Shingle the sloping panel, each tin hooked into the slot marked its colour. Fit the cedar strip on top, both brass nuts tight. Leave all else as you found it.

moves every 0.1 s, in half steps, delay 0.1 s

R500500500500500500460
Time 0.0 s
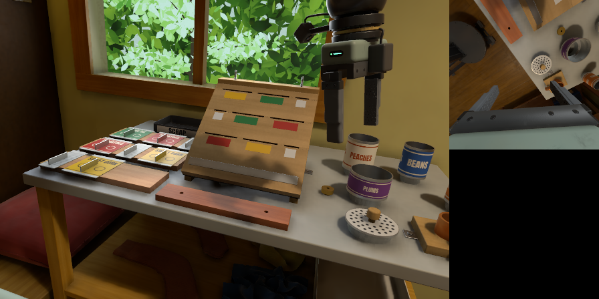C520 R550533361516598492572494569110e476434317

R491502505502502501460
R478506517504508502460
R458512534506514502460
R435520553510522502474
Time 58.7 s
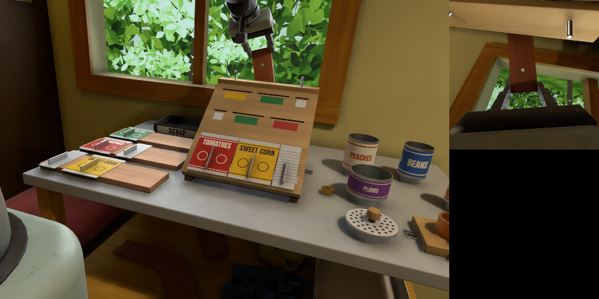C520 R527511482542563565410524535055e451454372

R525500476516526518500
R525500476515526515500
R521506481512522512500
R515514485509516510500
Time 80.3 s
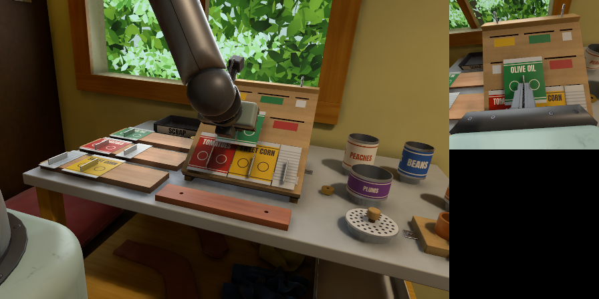C520 R510551420526547584596501471002e453443364

R500506500
R501506498
R501506498
R502506501
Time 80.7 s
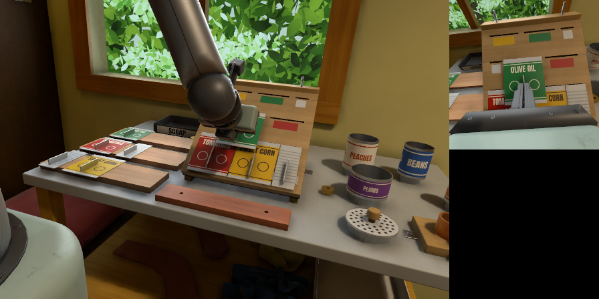C520 R510552420526547585596501471002e454444365

R502510505503500499500
R502512510503500499500
R501508507
hold
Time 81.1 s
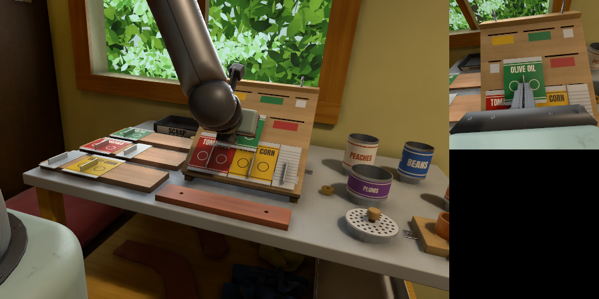C520 R510554422526545586596501470002e454447367

hold
hold
R500500500500500500518
hold
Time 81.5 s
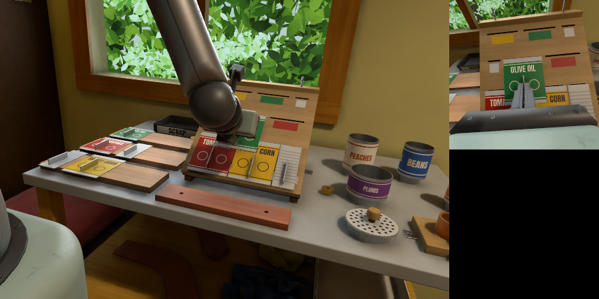C520 R510554422526545586596501470014e454447367

hold
hold
R500498500
R497488492
R490478483500500500506
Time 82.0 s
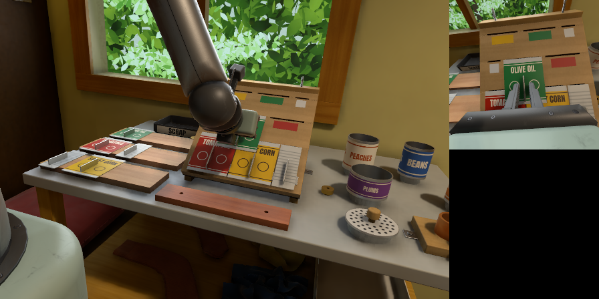C520 R510553421526545585596501470020e454446366

R472474480496500500500
R449478481490500502500
R422490489485500505500e443460470
R404506497482500506500e432468471
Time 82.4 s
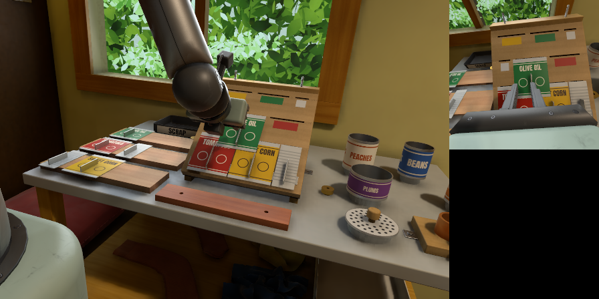C520 R499548417525551582596501470026e446437360

R396516504480500507500e434474472
R396518506478500506500e436478471
R394520505478500506500e438480472
R393520507477500508500e442486473
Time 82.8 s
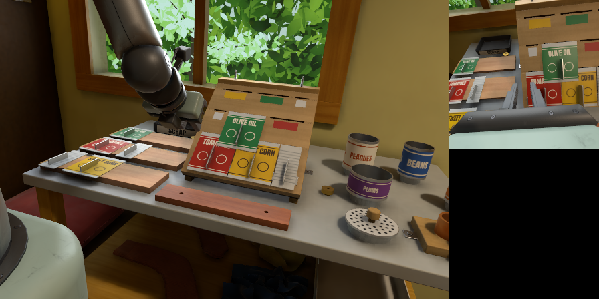C520 R476552418522564573595501470026e432432354

R396520506477500508500
R396518506478500506500
R396518506478500506500
R396518506480500507500
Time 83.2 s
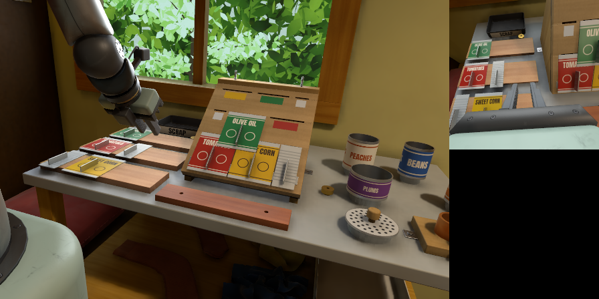C520 R453556419519577561595500470026e420431348

R396518506480500507500
R394518505478500506500
R394518505477500508500
R396518506477500508500
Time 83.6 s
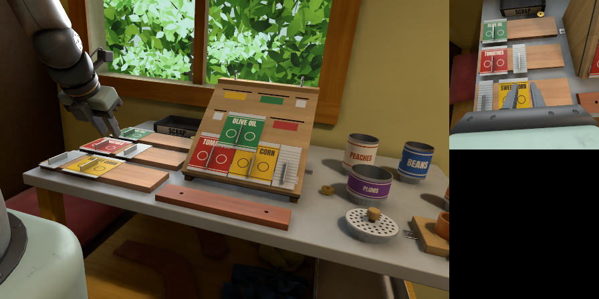C520 R430560420515587548595500470026e409433345

R398518505478498506500
R396522504480498507500
R410526503482500506500
R429532503485500505500
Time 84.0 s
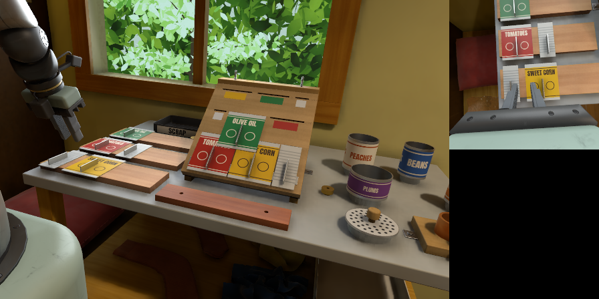C520 R408565421511594534595500470026e402438346

R458530502492500503500
R484524502
R496512500499500502500
R500504500
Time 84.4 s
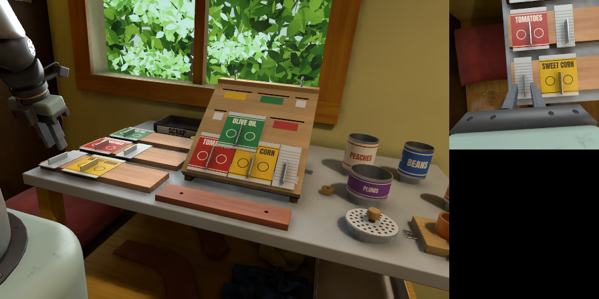C520 R402570421510595530595500470026e399442349

hold
hold
R501508503
R503518503
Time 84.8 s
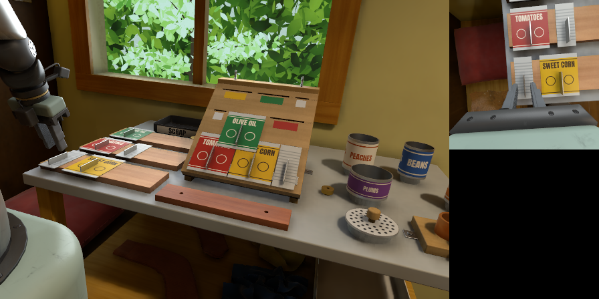C520 R402571421509595530595500470026e400443350

R504526506
R504530506
R503526503
R500516500
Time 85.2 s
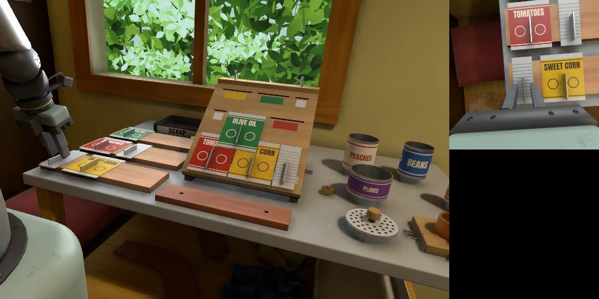C520 R403577423509595530595500470026e399447353

R501508498
R500504500
hold
R498500499500500500474
